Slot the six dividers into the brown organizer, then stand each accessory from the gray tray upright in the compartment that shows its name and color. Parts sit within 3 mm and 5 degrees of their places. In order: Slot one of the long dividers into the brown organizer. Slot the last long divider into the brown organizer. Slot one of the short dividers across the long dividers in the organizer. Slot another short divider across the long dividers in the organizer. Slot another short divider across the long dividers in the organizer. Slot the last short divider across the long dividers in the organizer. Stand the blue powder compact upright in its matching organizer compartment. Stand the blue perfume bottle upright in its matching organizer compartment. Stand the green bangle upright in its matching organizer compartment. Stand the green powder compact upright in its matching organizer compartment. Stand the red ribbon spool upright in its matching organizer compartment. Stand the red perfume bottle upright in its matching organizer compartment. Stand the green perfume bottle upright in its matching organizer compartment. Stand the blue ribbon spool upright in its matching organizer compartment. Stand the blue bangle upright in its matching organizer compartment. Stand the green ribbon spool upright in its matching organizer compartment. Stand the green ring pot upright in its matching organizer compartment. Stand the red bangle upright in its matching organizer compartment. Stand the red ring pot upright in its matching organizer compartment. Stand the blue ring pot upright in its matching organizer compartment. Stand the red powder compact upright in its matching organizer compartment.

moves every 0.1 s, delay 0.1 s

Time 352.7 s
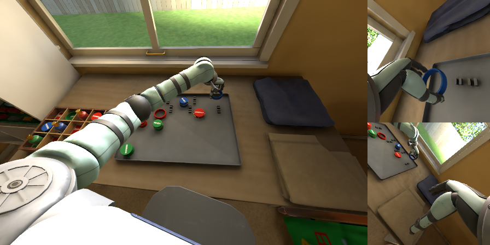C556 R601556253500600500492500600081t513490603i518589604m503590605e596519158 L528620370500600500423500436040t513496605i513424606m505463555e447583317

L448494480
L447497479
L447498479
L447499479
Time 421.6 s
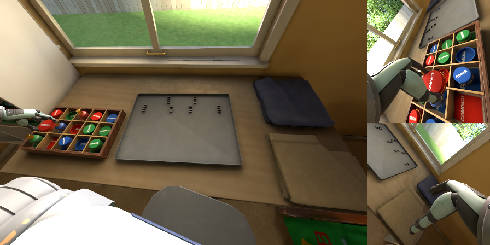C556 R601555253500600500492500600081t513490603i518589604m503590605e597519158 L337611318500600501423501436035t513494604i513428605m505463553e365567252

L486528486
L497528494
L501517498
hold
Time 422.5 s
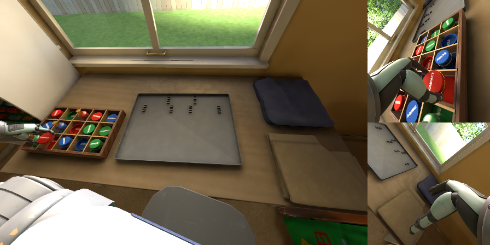C556 R601555253500600499492501600081t513490603i518589604m503590605e597519158 L332623313500600500423500436035t513494604i513428605m505463553e367572255

hold
L501498499
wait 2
L500499498
L499500497
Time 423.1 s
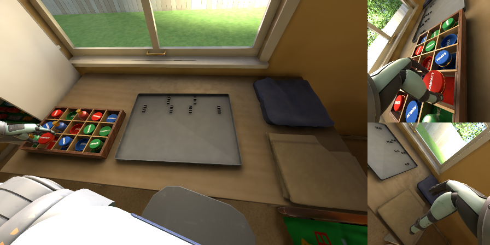C556 R601555253500600499492501600081t513490603i518589604m503590605e597519158 L332623313500600500423500436035t513494604i513428605m505463553e367572255

L499502497
L499505497t501488499m500499499
L500509498
L501512499
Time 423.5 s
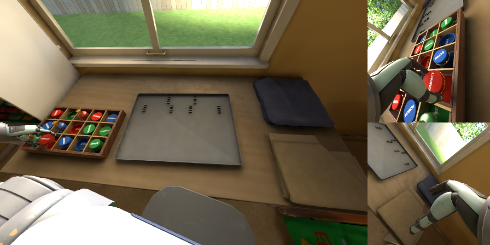C556 R601555253500600499492500600081t513490603i518589604m503590605e597519158 L331625312500600500423500436035t513494604i513428605m505463553e367573255

L501513500
L500512500
L500509499
L501506499
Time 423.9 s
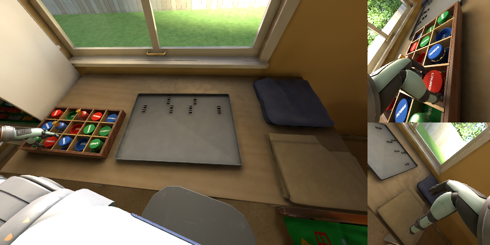C556 R601555253500600499492501600081t513490603i518589604m503590605e597519158 L332632312500600500423500436036t513494604i513429605m505462552e369576259

L501503499
Lt501491500i500509500
Lt500497500i500503500
Lt500501500i500499500
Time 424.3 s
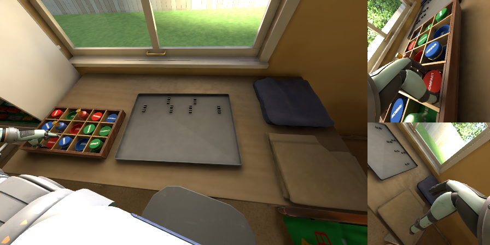C556 R601556253500600500492500600081t513490603i518589604m503590605e597519158 L332634312500600500423500436036t513494604i513428605m505462552e369577259

Lt500501500i500499500
Lt500502500i500498500
Lt500502500i500498500
L500498499t500505500i500495500m500500502
Lt500504500i500496500m500501505
hold
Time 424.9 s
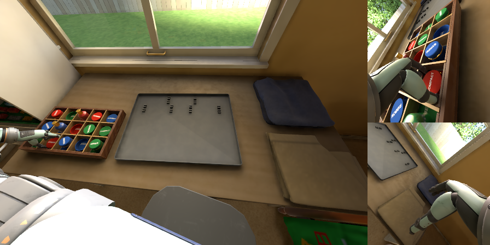C556 R601555253500600499492501600081t513490603i518589604m503590605e597519158 L332634312500600500423500436042t513498604i513424605m505462553e369577259

Lt500501500m500500505
Lm500500505
hold
Lm500501503
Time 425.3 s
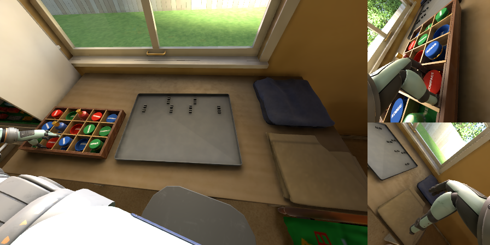C556 R601555253500600499492501600081t513490603i518589604m503590605e597519158 L331634312500600500423500436045t513500604i513422605m505463560e369577259

hold
Lt499500500m500500501
L500496499
L500486499
L501474499
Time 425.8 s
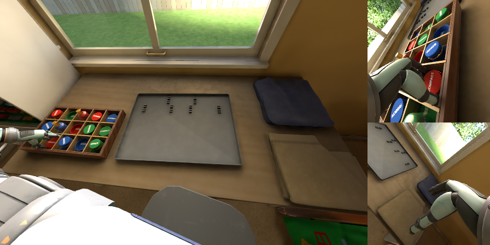C556 R601555253500600499492501600081t513490603i518589604m503590605e597519158 L331633312500600500423500436044t513499605i513422605m505463562e369576258

L501464499
L501457499
L503453500
L507453500t500503500i500497500e495482487
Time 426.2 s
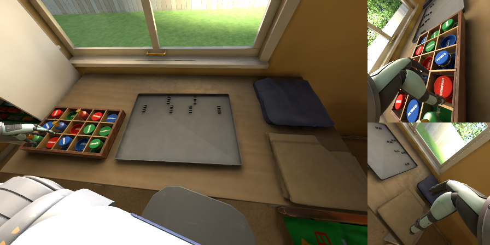C556 R601555253500600499492501600081t513490603i518589604m503590605e597519158 L331620312500600500423500436044t512499604i513422605m505463562e367570254

L518458502t500508500i500493500e495487483
L528466503e496491479
L535480504e498498479
L538491505i500499500e500506483
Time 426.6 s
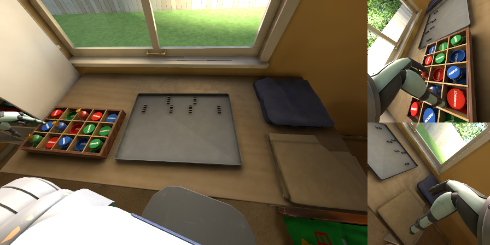C556 R601555253500600499492501600081t513490603i518589604m503590605e597519158 L340601314499600500423499436055t512507604i513415605m505463562e364564243

L534497505e501508488
L526499504e501504491
L515500501
hold
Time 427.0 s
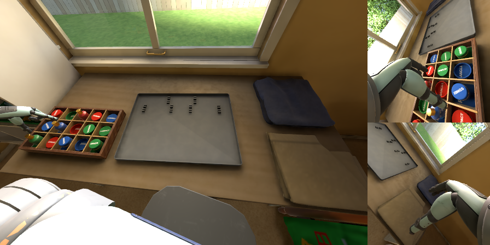C556 R601555253500600499492501600081t513490603i518589604m503590605e597519158 L353600316499600500423499436056t512507604i513414605m505463562e365566239

hold
hold
hold
hold
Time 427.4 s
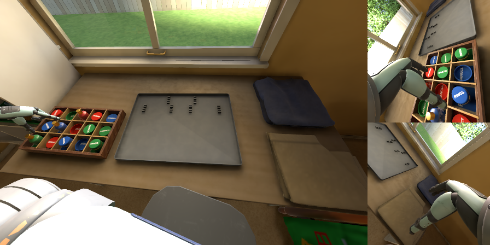C556 R601555253500600499492500600081t513490603i518589604m503590605e597519158 L354600316500600500423500436056t512507604i513414605m505463562e365566239

hold
hold
hold
hold
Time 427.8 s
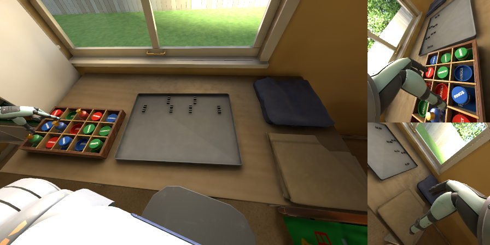C556 R601555253500600500492500600081t513490603i518589604m503590605e597519158 L354600316500600500423500436056t512507604i513414605m505463562e365566239

hold
hold
hold
hold
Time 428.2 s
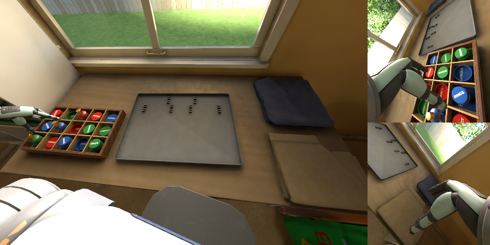C556 R601555253500600499492500600081t513490603i518589604m503590605e597519158 L354600316500600500423500436056t512507604i513414605m505463562e365566239

done
